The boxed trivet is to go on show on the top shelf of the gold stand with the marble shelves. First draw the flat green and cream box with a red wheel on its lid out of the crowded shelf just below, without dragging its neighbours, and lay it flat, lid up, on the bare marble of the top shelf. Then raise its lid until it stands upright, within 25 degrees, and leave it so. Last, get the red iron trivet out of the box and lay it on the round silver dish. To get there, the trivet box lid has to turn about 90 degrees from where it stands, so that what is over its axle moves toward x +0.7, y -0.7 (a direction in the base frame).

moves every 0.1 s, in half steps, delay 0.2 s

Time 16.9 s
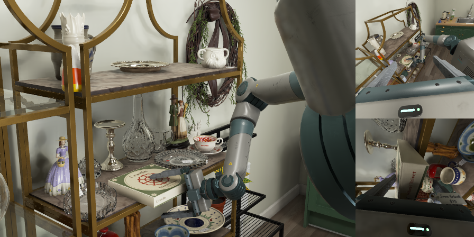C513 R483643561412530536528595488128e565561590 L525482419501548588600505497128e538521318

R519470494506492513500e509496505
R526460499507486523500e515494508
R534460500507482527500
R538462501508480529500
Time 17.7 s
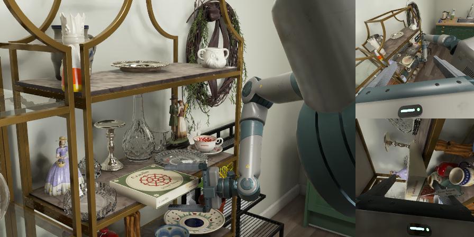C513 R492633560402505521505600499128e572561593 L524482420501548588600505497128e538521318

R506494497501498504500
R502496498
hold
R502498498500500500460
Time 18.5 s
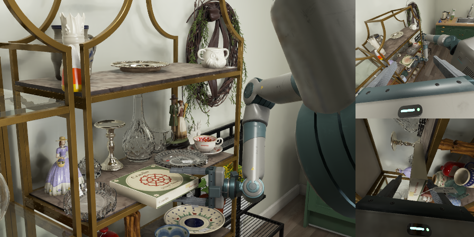C513 R495632559402502519502600499068e573561593 L524482420501548588600505496128e538521318

R506498497500500500474
hold
hold
R502498498
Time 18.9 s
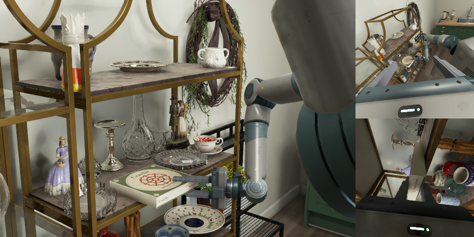C513 R496632559402501519501600499034e573562593 L524482420501548588600505497128e538521318

R502498498500500498491
hold
hold
R511476495500500500500
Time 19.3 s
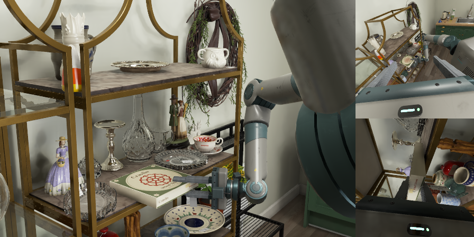C513 R496632559402501519501600500034e573562593 L524482420501548588600505496128e538521318

R523452489501496504500
R546422478501490504500
R565400470501482508500
R578388464501478508500
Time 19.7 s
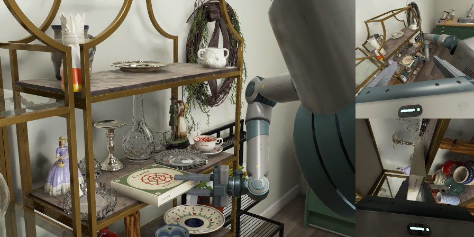C513 R500625557401503515503600499034e577557596 L524482420501548588600505496128e538521318

R580384466501474508500
R577382470501472508500
R575382474501470508500
R574380477501468508500e638390511
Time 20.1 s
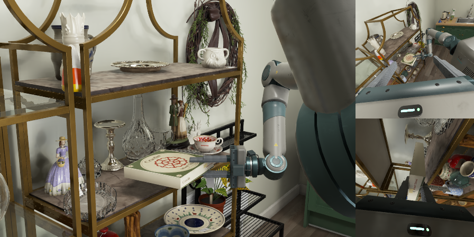C513 R512609551400503501503600499034e595542603 L525482420501548588600505496128e538521318

R572378479501468508500
R572376481501468508500
R572374483499468508500
R569374485499468506500
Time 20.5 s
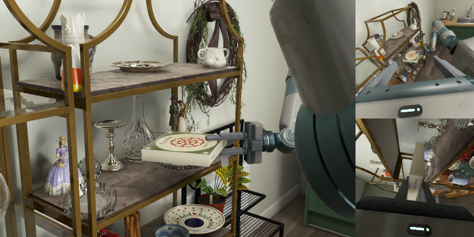C513 R526586548402502478502600500034e621520603 L524482420501548588600505496128e538521318

R565374488499470506500
R562372492499474506500
R558370497499478506500
R550368500499482506500
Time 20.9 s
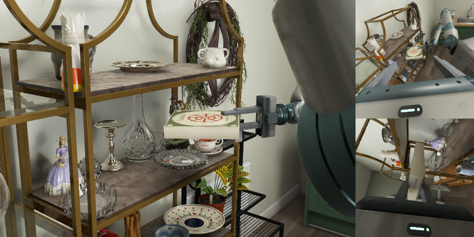C513 R537566546408502461502600500034e639496593 L524482420501548588600505496128e538521318

R537366503499486506500
R509366511
R480374517497502506500
R439402524497512506500
